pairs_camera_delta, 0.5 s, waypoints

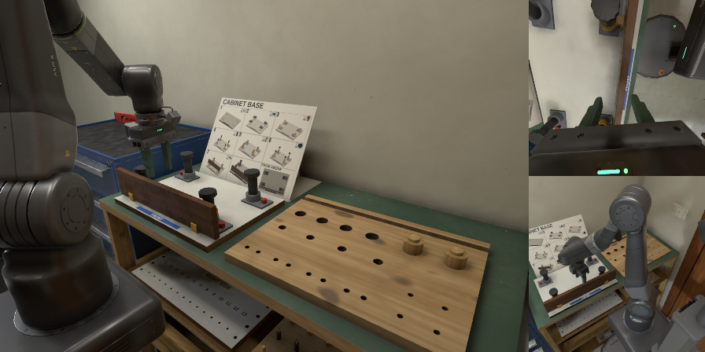R -278 -20 857, 3 93 38, -48 35 -80, 52. Base. Camera 443, -4 -93 -37

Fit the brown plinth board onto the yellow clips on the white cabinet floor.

position x=+23 y=-50 z=+12 rotation rx=-1.5 ry=-38.6 rz=-15.5 grip=+14 | base forward=+0 left=+0 turn_left=+0.0
